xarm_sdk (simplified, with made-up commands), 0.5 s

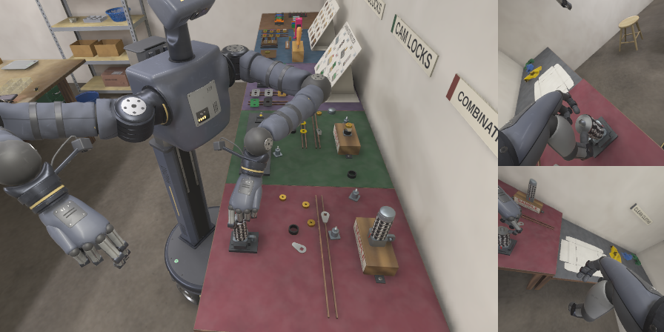R 330 -500 273, 0 0 -100, 100 10 0, 48, tips 15 15 124, 24 79 126, 6 79 125, -10 40 66, -21 39 59. L 403 -206 118, -8 -3 -100, -33 94 0, 24, tips 17 -20 107, 17 -72 108, 6 -45 63, -11 -43 56, -22 -41 51. Camera 754 -576 753, -47 58 -66, 80 60 -5
right.set_servo_cartesian([330.3, -500.4, 273.1, 180.0, -0.1, 95.7])
right.set_gripper_position(429)
right.move_thumb(14.9, 15.3, 124.4)
right.move_index(23.8, 78.8, 125.7)
right.move_middle(6.4, 78.6, 125.0)
right.move_ring(-10.0, 40.2, 66.1)
right.move_little(-21.5, 38.9, 59.4)
left.set_servo_cartesian([403.5, -205.6, 117.7, -179.9, -5.0, -160.5])
left.set_gripper_position(210)
left.move_thumb(16.9, -19.5, 107.0)
left.move_index(17.1, -72.0, 108.2)
left.move_middle(6.4, -44.6, 62.7)
left.move_ring(-10.5, -42.6, 56.0)
left.move_little(-21.9, -41.5, 51.3)

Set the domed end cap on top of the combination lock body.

right.set_servo_cartesian([330.2, -500.5, 273.1, 180.0, -0.1, 95.6])
right.set_gripper_position(431)
right.move_thumb(14.9, 15.1, 124.4)
right.move_index(23.8, 79.0, 125.7)
right.move_middle(6.4, 79.3, 125.0)
right.move_ring(-10.1, 40.2, 65.6)
right.move_little(-21.2, 38.9, 59.4)
left.set_servo_cartesian([402.9, -206.1, 151.0, -179.9, -5.0, -160.6])
left.set_gripper_position(256)
left.move_thumb(15.9, -16.5, 107.0)
left.move_index(16.4, -77.3, 107.2)
left.move_middle(6.4, -43.6, 73.7)
left.move_ring(-10.5, -40.3, 62.2)
left.move_little(-21.2, -39.6, 58.6)
